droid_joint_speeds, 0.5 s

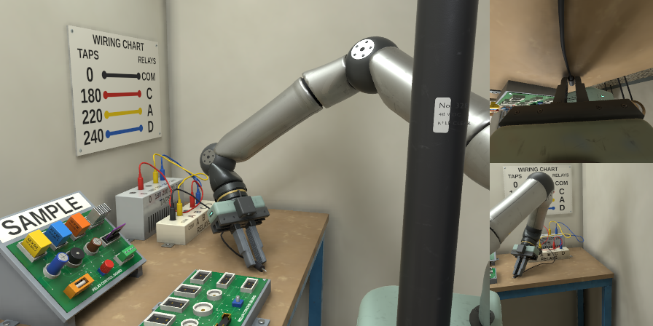R joints -37 59 42 85 -18 87 34, 220 419 17, -43 -49 -76, 75 -66 0, 14. Torso joints 454. Base. Camera -525 201 343, 94 30 -18, 30 -95 0

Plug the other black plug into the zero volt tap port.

[0.02, -0.07, 0.03, 0.01, 0.04, 0.04, -0.01, 1.00, 0.000, 0.000, 0.000, 0.000]
